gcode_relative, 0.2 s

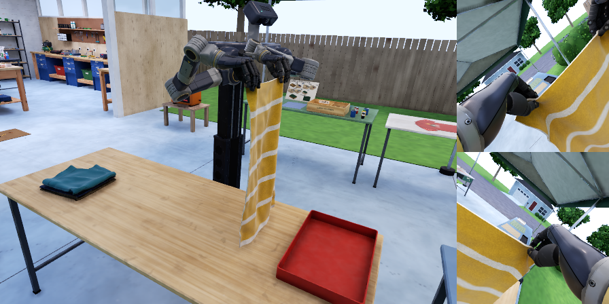R 480 -491 1470, 50 22 -84, 77 34 55, 0, tips 19 50 121, 20 60 125, 4 44 124, -12 47 122, -28 49 109. L 403 -229 1464, 54 -6 -84, -84 10 -54, 0, tips 14 -40 124, 22 -50 125, 3 -49 125, -13 -47 122, -28 -49 109. Base. Camera 1129 -1244 1627, -66 66 -37, 69 72 4

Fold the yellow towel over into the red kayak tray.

T1 G91 G1 X5.0 Y3.3 Z-11.8
T2 G91 G1 X4.8 Y2.7 Z-11.6
